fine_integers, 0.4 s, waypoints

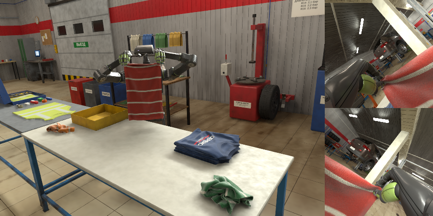R 448 -135 533, 75 -4 -66, 66 -2 75, 0, tips 17 38 124, 21 53 126, 9 52 127, -13 47 121, -27 49 109. L 458 116 530, 74 5 -67, -67 -4 -74, 0, tips 16 -39 124, 20 -54 126, 7 -53 127, -13 -47 122, -28 -49 109. Base. Camera 2331 126 729, -96 0 -29, 2 100 -6
44762,-13534,53295,17459,16743,7463,0,1671,3796,12447,2112,5322,12614,857,5181,12705,-1276,4716,12120,-2718,4904,10935,45790,11609,52973,-17730,16615,-7282,6,1632,-3851,12408,2007,-5413,12616,694,-5302,12688,-1273,-4721,12182,-2773,-4885,10921,0,0,0

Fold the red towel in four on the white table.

44762,-13537,53304,17458,16743,7462,0,2044,7481,10469,1922,3117,11540,457,3787,11935,-1271,4744,12158,-2705,4980,10934,45793,11620,52982,-17719,16601,-7299,0,2017,-7360,10497,1950,-3198,11567,511,-3933,11936,-1272,-4794,12180,-2764,-4882,10922,-5,-1,1
